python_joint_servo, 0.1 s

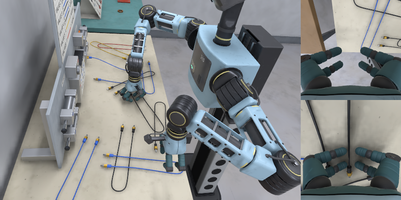R joints 90 48 -117 122 74 -67 59, 359 -156 -7, 0 0 -100, 95 32 0, 16, tips 19 -15 109, 19 16 109, -19 16 109, -19 -16 109. L joints 129 106 -112 137 -85 108 -55, 295 368 190, 0 0 -100, 0 -100 0, 36, tips 19 26 111, 19 -26 110, -19 -26 110, -19 26 110. Torso joints 685. Base. Camera 486 816 842, -17 -74 -65, -99 13 11
right.servo_j([1.566, 0.837, -2.051, 2.138, 1.292, -1.165, 1.034])
right.gripper.move(0.016)
right.move_thumb(0.019, -0.015, 0.109)
right.move_index(0.019, 0.016, 0.109)
right.move_middle(-0.019, 0.016, 0.109)
right.move_ring(-0.019, -0.016, 0.109)
left.servo_j([2.250, 1.842, -1.951, 2.397, -1.483, 1.883, -0.967])
left.gripper.move(0.036)
left.move_thumb(0.019, 0.026, 0.111)
left.move_index(0.019, -0.026, 0.110)
left.move_middle(-0.019, -0.026, 0.110)
left.move_ring(-0.019, 0.026, 0.110)
torso.move(0.685)
base.move(0.000, 0.000, 0.000)

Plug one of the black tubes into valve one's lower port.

right.servo_j([1.565, 0.838, -2.051, 2.137, 1.290, -1.163, 1.033])
right.gripper.move(0.007)
right.move_thumb(0.019, -0.010, 0.109)
right.move_index(0.019, 0.011, 0.109)
right.move_middle(-0.019, 0.011, 0.109)
right.move_ring(-0.019, -0.011, 0.109)
left.servo_j([2.249, 1.840, -1.952, 2.396, -1.483, 1.882, -0.967])
left.move_thumb(0.019, 0.026, 0.110)
